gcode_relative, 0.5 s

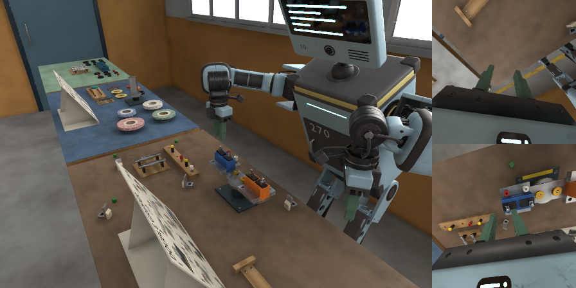R 443 -242 198, 0 1 -100, 1 100 1, 33. L 434 318 228, 1 0 -100, -77 -63 -1, 44. Base. Camera 977 637 701, -45 -76 -47, -85 52 -3

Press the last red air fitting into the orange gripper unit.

T1 G91 G1 X47.0 Y-100.4 Z-43.6
